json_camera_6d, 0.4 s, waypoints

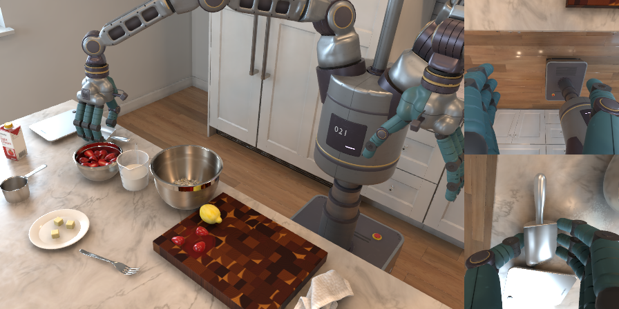R -505 -86 1643, -7 87 49, -37 43 -82, 64, tips 0 -46 231, 37 44 235, 0 46 235, -37 46 234. L 477 33 1125, -4 83 56, -77 -38 51, 202, tips 0 120 232, 37 -117 234, 0 -117 234, -37 -117 234. Camera 900, 5 -83 -56
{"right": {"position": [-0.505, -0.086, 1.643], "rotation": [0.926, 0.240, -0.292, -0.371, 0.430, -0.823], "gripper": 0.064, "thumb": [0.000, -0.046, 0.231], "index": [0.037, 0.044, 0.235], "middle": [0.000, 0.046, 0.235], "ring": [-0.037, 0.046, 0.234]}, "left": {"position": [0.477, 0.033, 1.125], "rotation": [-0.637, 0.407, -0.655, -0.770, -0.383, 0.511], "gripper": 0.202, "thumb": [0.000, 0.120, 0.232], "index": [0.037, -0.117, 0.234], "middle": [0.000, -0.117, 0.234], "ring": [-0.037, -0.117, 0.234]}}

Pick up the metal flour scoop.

{"right": {"position": [-0.501, -0.088, 1.647], "rotation": [0.953, 0.199, -0.228, -0.295, 0.446, -0.845], "gripper": 0.064, "thumb": [0.000, -0.047, 0.231], "index": [0.037, 0.045, 0.235], "middle": [0.000, 0.047, 0.234], "ring": [-0.037, 0.047, 0.234]}, "left": {"position": [0.477, 0.034, 1.124], "rotation": [-0.637, 0.406, -0.655, -0.769, -0.384, 0.511], "gripper": 0.202, "thumb": [0.000, 0.120, 0.232], "index": [0.037, -0.117, 0.234], "middle": [0.000, -0.117, 0.234], "ring": [-0.037, -0.117, 0.234]}}
